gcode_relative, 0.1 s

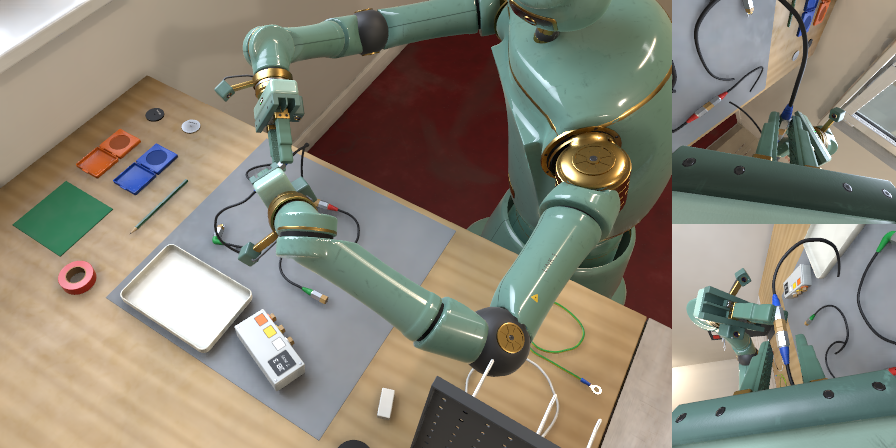R 649 148 161, -9 92 -39, 36 -33 -87, 29. L 671 194 162, 29 -85 -43, 42 -29 86, 13. Camera 594 825 885, -3 -60 -80, -100 5 0

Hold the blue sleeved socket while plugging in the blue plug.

T1 G91 G1 X-0.2 Y-1.9 Z0.6
T2 G91 G1 X0.0 Y0.0 Z0.0 A0.0 B0.0 C0.0 S0.0
